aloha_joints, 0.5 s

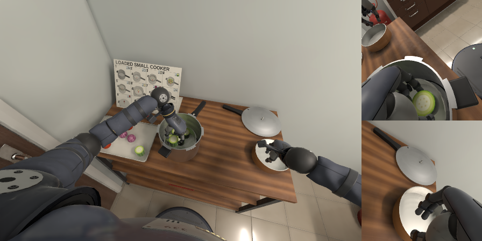R joints 48 64 -80 119 22 -67 85, 472 -285 131, 0 0 -100, 96 -26 0, 26, tips 15 27 125, 24 68 125, 7 67 126, -10 40 66, -21 39 59. L joints 35 31 -42 94 73 -93 -51, 440 142 135, -16 19 -97, 12 98 17, 26, tips 15 -19 124, 15 -75 125, 6 -45 63, -10 -43 56, -22 -42 51. Torso joints 823. Base. Camera 122 20 727, 58 16 -80, 26 -96 0
[0.610, 0.543, -0.734, 1.634, 1.280, -1.625, -0.891, 0.27, 0.015, -0.019, 0.124, 0.015, -0.075, 0.125, 0.006, -0.045, 0.063, -0.010, -0.043, 0.056, -0.022, -0.042, 0.051, 0.837, 1.115, -1.393, 2.074, 0.384, -1.177, 1.491, 0.27, 0.015, 0.027, 0.125, 0.024, 0.068, 0.125, 0.007, 0.067, 0.126, -0.010, 0.040, 0.066, -0.021, 0.039, 0.059, 0.823, 0.000, 0.000, 0.000]

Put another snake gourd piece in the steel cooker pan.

[0.548, 0.507, -0.776, 1.499, 1.216, -1.505, -1.013, 0.11, 0.015, -0.030, 0.122, 0.016, -0.063, 0.123, 0.006, -0.045, 0.063, -0.010, -0.043, 0.056, -0.021, -0.041, 0.051, 0.837, 1.115, -1.393, 2.074, 0.384, -1.177, 1.491, 0.27, 0.015, 0.027, 0.125, 0.024, 0.067, 0.125, 0.007, 0.067, 0.126, -0.010, 0.040, 0.065, -0.021, 0.039, 0.059, 0.823, 0.000, 0.000, 0.000]
